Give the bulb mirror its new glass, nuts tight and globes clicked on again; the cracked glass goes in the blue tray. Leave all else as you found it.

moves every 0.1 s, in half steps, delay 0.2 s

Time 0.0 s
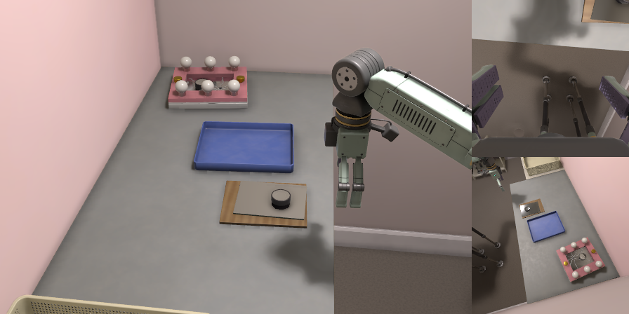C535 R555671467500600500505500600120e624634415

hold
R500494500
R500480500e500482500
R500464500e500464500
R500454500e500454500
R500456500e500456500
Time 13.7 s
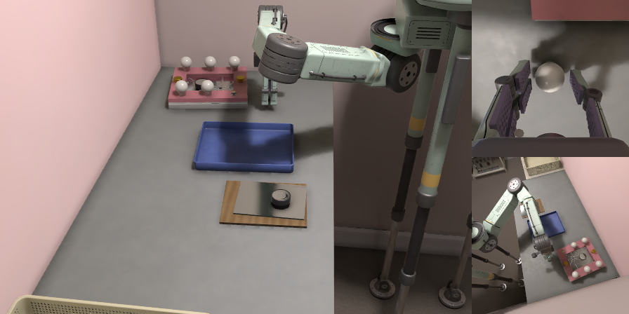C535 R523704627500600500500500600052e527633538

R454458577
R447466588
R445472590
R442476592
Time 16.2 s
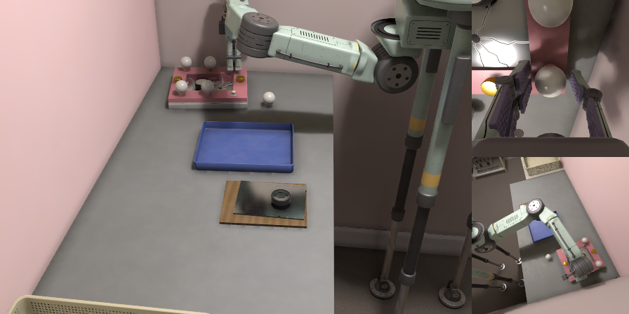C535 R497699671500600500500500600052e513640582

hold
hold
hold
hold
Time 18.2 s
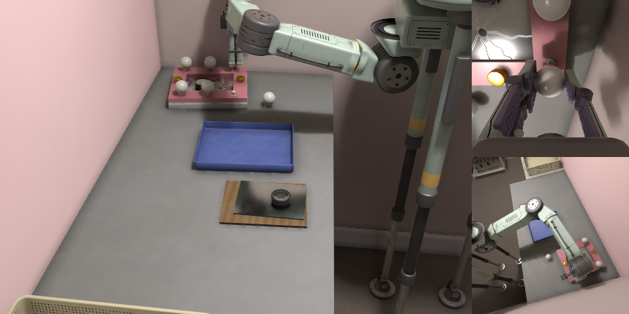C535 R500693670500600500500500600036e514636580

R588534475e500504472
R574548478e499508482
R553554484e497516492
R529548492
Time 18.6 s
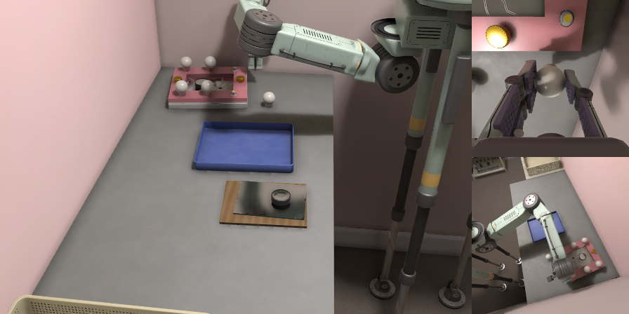C535 R518699665499600500500500600036e515636574

R510538497
R500524500
R500512500500500500516
hold
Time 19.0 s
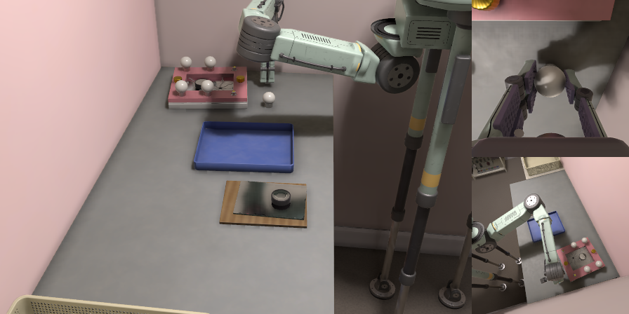C535 R523708663500600500500500600036e514640573

R500502500
hold
hold
hold
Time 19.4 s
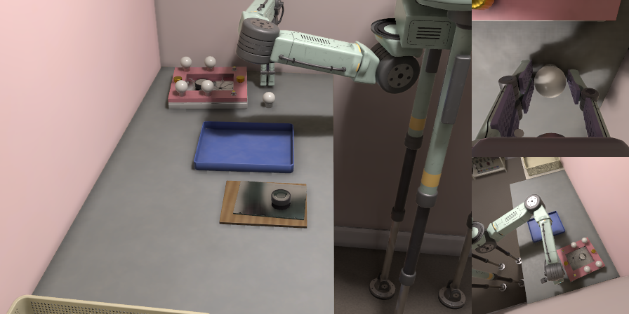C535 R523709663500600500500500600052e513640573

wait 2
R500482500
R498460498
R485442491
R467436483e510472479
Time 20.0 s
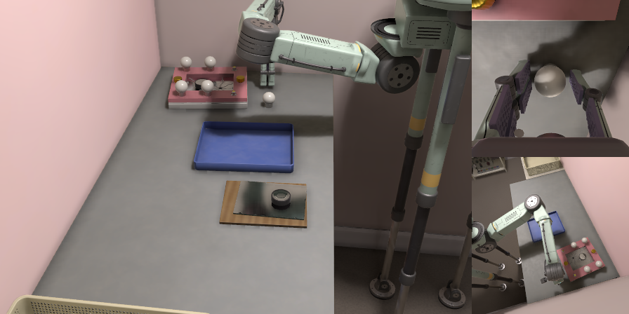C535 R523707663500600500500500600052e514639573

R440446471e511478469
R419462459e509492461
R408470450e509496459
R408474450
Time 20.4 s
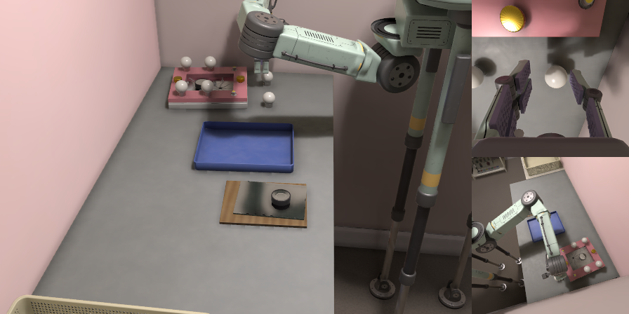C535 R514695658500600500500500600052e516635566

R408476450
R404478450
R404480450e503500484
R408482450e503498490
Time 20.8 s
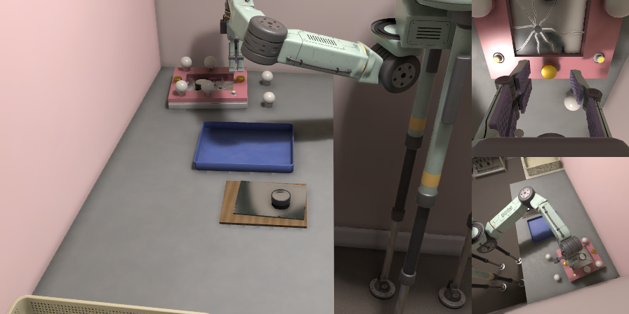C535 R493689647500600500500500600052e517636560

R408486450e500502496
R406490450e498506502
R410496453e495506508
R423502460
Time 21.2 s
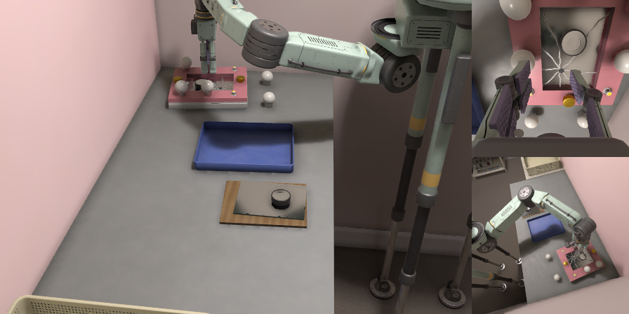C535 R473685636501600500500500600052e517636559

R444512471
R463518483
R483512493
hold
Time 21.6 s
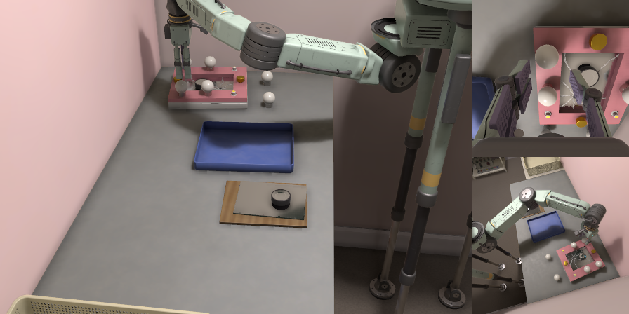C535 R458686628501600500500500600052e516639561

hold
hold
R500502500
hold
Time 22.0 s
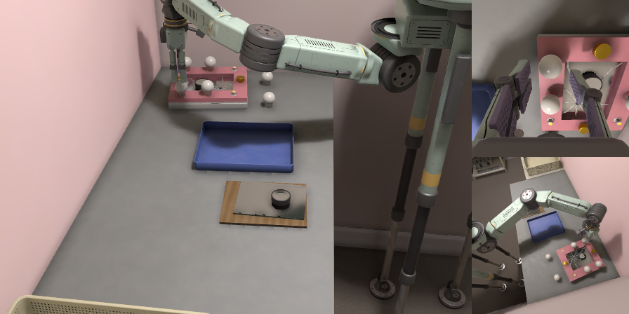C535 R457687628500600500500500600052e516639561

R500502500
hold
hold
hold
R502520500
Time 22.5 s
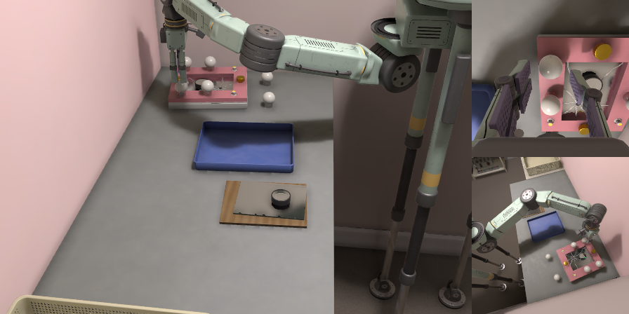C535 R457687628500600500500500600052e516639560

R502540502
R500548500
R500542500e498516494
R500530500e498510498
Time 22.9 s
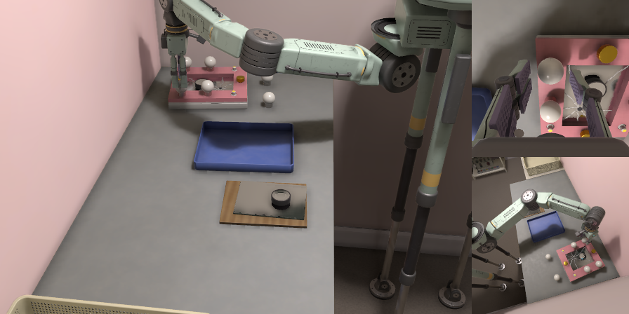C535 R457693628500600500500500600052e515642560

R500518502e498504502
R500510502
R500502500
hold
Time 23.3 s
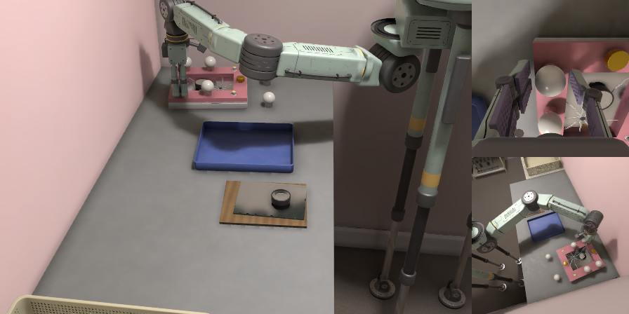C535 R457699628500600500500500600052e515644559

R500500500500500500477
R500500500
hold
hold
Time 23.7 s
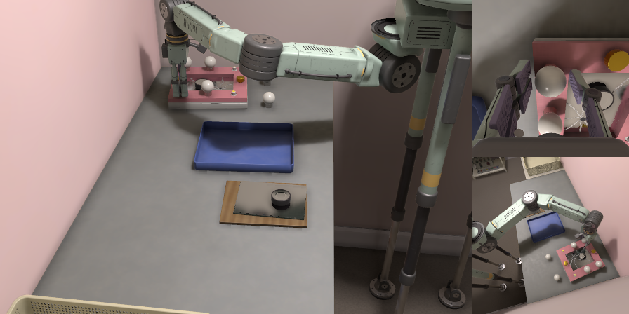C535 R457699628500600500500500600045e515644559

hold
hold
hold
R500500500500500500490
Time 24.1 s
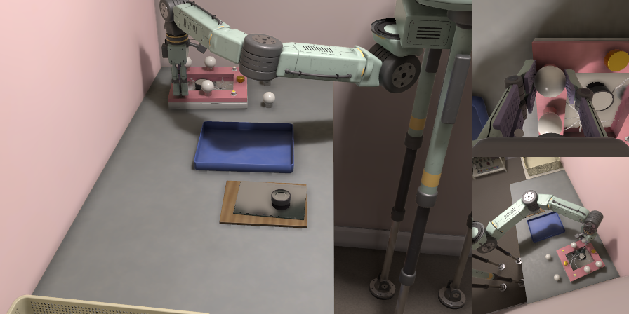C535 R457699628500600500500500600036e515644559

hold
R500494500
R500490500
R500484500
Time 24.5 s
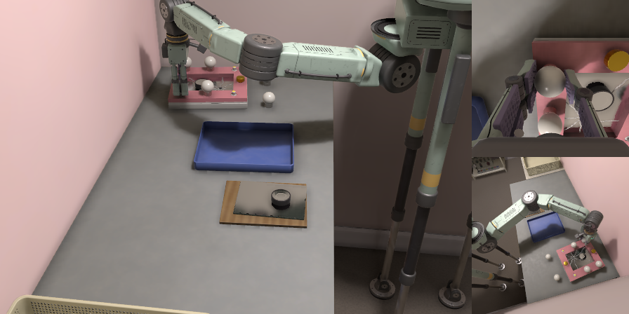C535 R457699628500600500500500600036e515644559

R500478500
R502486500
R500498500
hold
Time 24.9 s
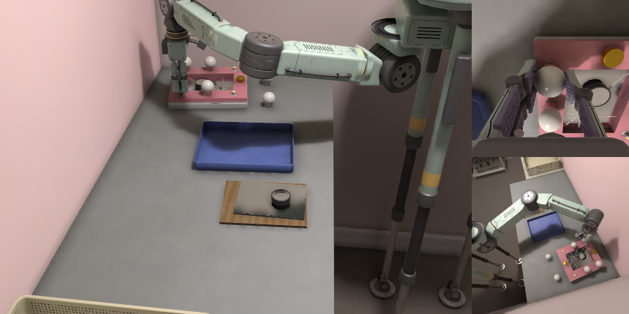C535 R457696628500600500500500600036e515643559

hold
hold
hold
R500488494
R501476486
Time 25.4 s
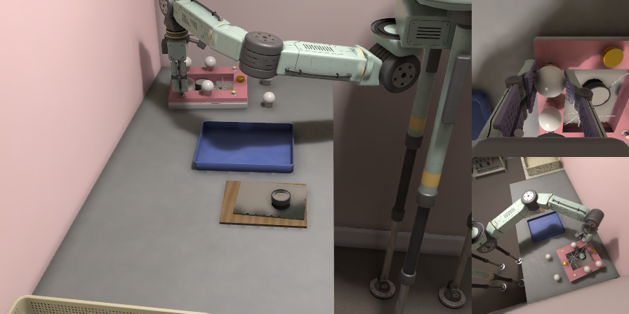C535 R457696628500600500500500600036e515643559

R505486462
R511508441e516498447
R512530427e521508434
R512544425e524520432
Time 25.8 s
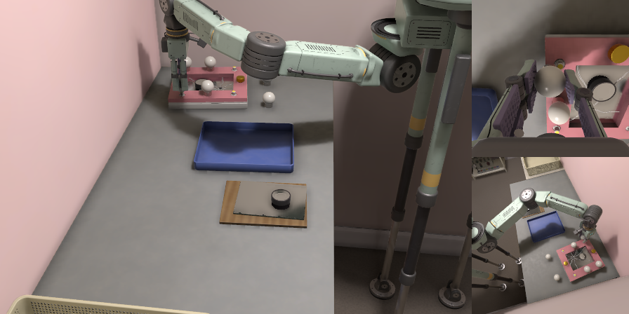C535 R458694621500600500500500600036e517642553

R509552437e518522447
R506550452e515524459
R504542474e506518480
R503532492e500512494
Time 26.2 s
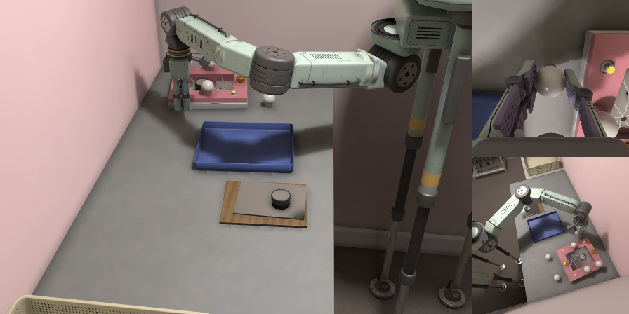C535 R460704607500600500500500600036e522647540

R500520500e498510500
R500512500500500500516
R500504500
hold
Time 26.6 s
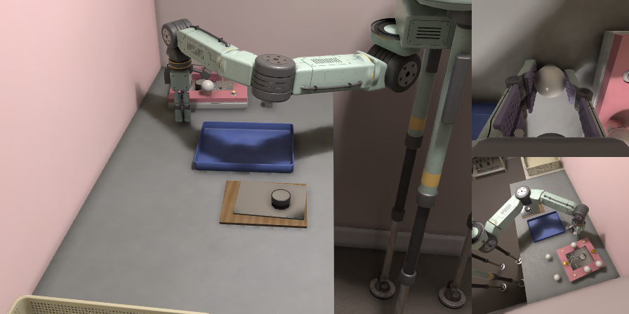C535 R460709606500600500500500600036e522649539

hold
hold
hold
hold
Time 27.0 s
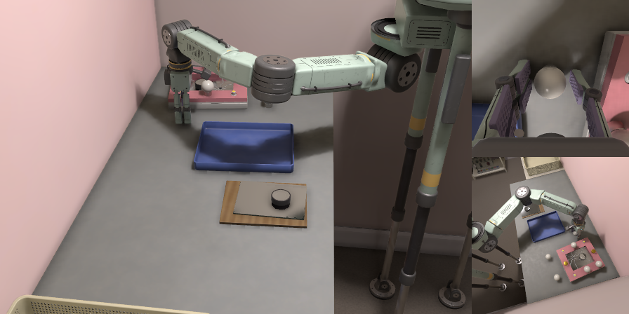C535 R460709606500600500500500600052e522649539

hold
hold
hold
R500498500
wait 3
R500484500
R500464500
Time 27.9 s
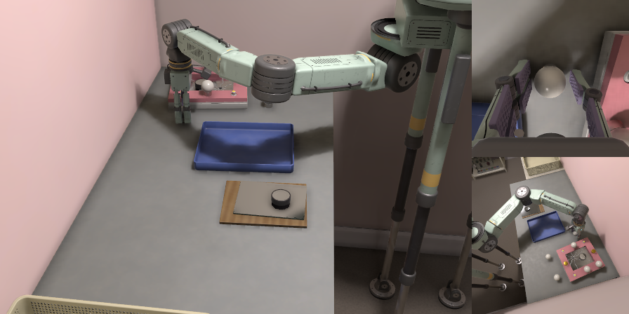C535 R460709606500600500500500600052e522649539

R502444502
R505432508
R520430528e501460516
R534432549e500456522
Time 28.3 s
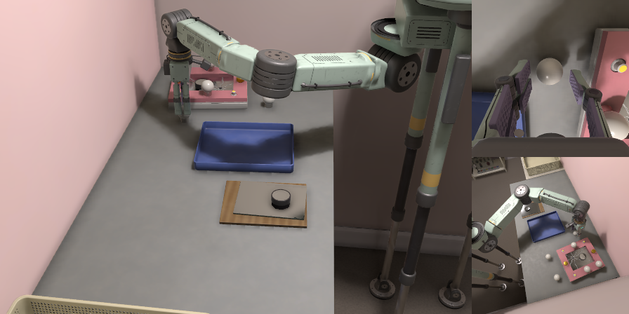C535 R461698607500600500500500600052e522644540

R545444562
R549458566
R547476564
R543490560e494484528
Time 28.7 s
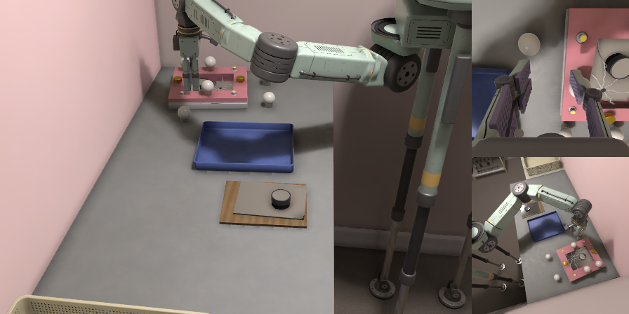C535 R469687617500600500500500600052e522638544

R531508543e494494520
R514518521
R505516508
hold
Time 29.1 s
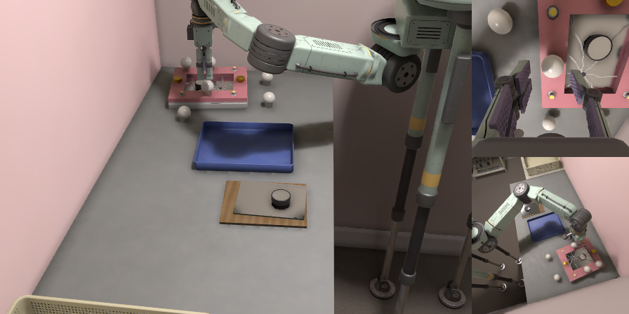C535 R477686628500600500500500600052e520636550

hold
hold
R500520498
R500540498
R500550500
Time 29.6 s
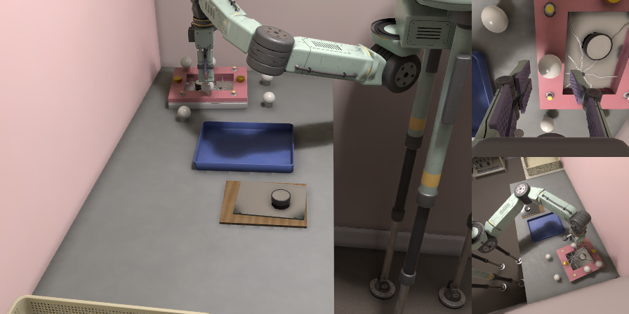C535 R477687628500600500500500600052e520637549

R500546500
R500534500
R500518500e500502498
R500508500
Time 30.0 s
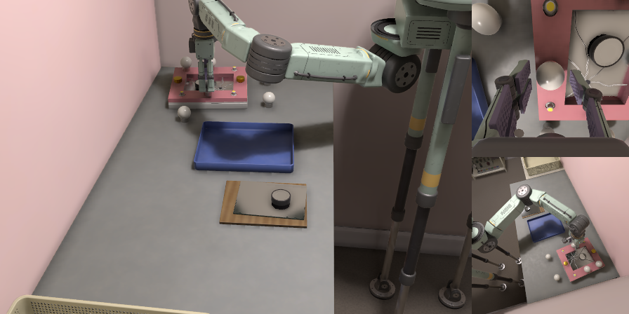C535 R477698628500600500500500600052e519642548

hold
hold
R500500500500500500477
hold
hold
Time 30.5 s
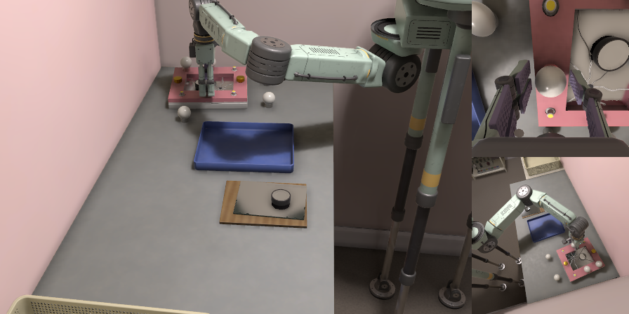C535 R477699628500600500500500600052e519642548

hold
hold
hold
hold
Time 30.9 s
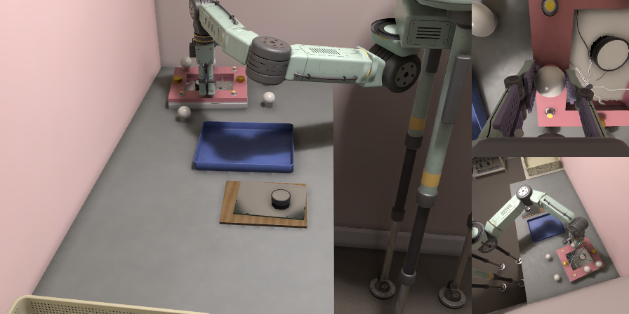C535 R477699628500600500500500600037e519642548

hold
R500500498500500500490
hold
R500496498
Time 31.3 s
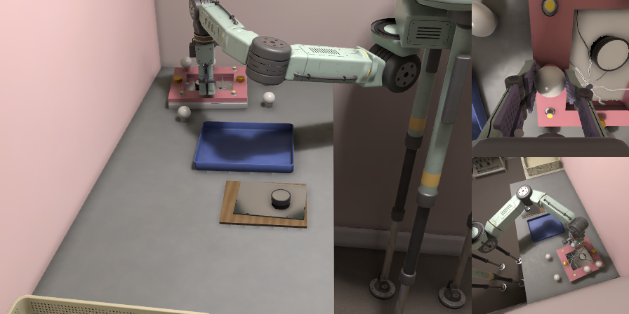C535 R477699628500600500500500600036e519642548

R500492500
R500486498
R500480498
R500484500
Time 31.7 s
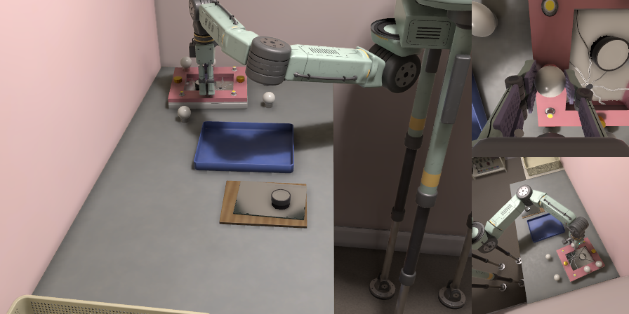C535 R477699628500600500500500600036e519642548

R500494500
hold
hold
R492486495
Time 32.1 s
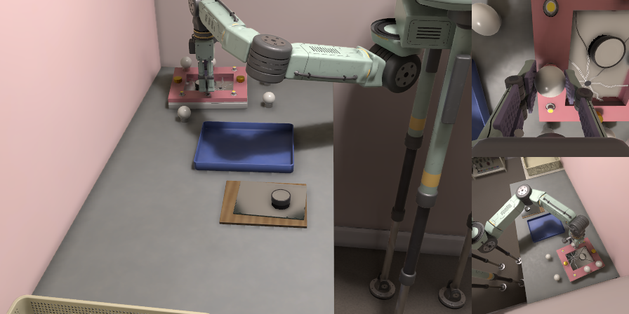C535 R477696628500600500500500600036e520640548

R479472484
R457470466
R436480449e502494498
R423494440e500500498
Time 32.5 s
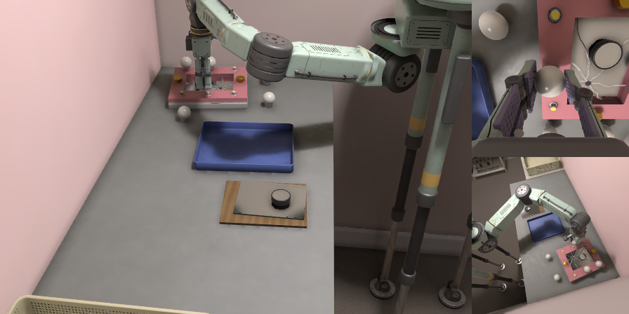C535 R474692626500600500500500600036e520640548

R415504433e496510502
R415522433e492520505
R421542437498500502500e489526509
R439560455e489534507
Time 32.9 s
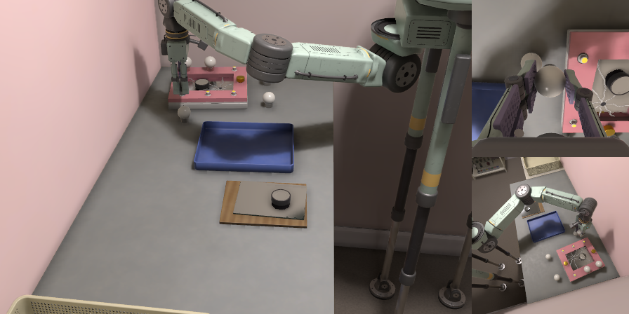C535 R454692610501600501500499600036e519641548

R460570471e492536503
R481562486
R494546496
R500528500
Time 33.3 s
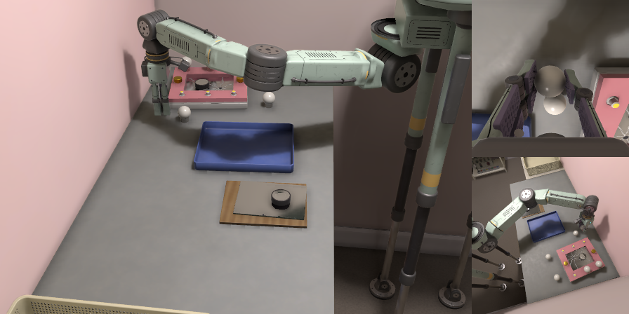C535 R445705603501600500500500600036e517648550

R500512500500500500516
R500504500
hold
hold
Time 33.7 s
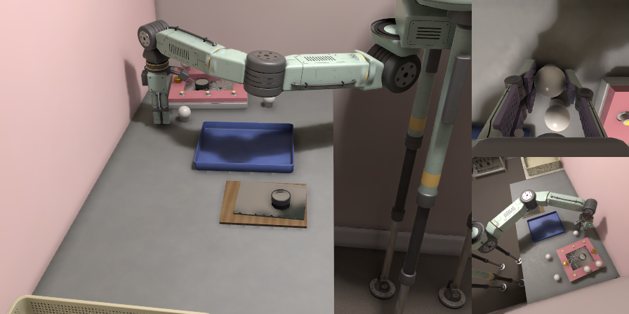C535 R445709603500600500500500600039e517650549

hold
hold
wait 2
R500482500
R502460502
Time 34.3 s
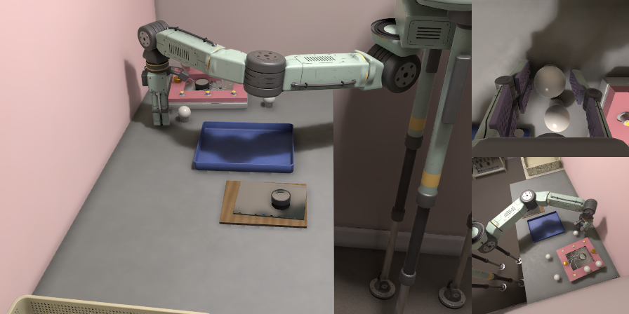C535 R445709603500600500500500600052e517651549

R507444515
R515438533e501464516
R527450560e498466526
R538464581e493476534
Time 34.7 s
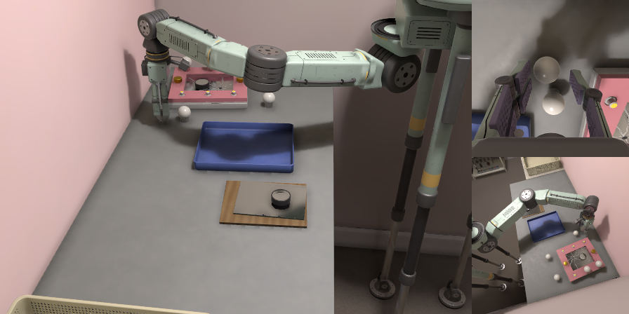C535 R447698607500600500500500600052e517645551

R543474592e493484538
R544476596e492484544
R545480594e492486548
R544480596e492488552
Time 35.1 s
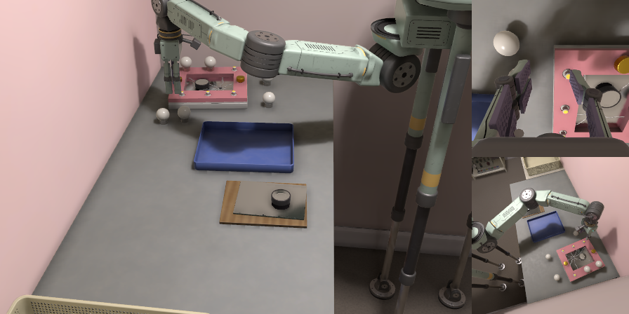C535 R454692623500600500500500600052e516642557

R544482596e491492557
R544484596e495490558
R546486598e497488564
R545488594
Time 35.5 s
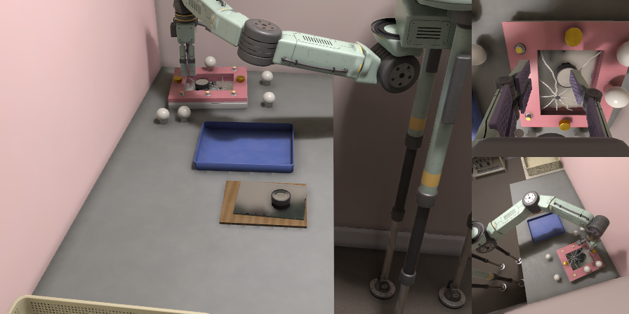C535 R464688644500600500500500600052e514639568

R543492590
R536498577
R527504558
R517508539
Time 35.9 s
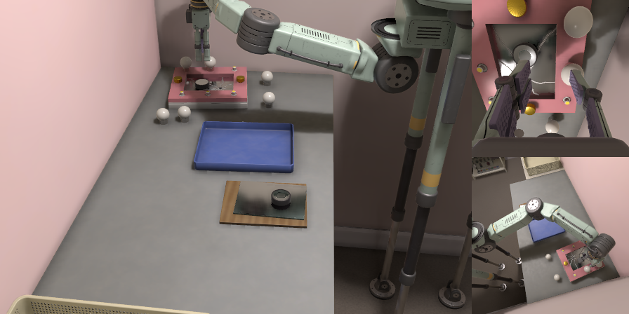C535 R473686664500600499500501600052e514637582

R509506519
hold
R500500500
hold
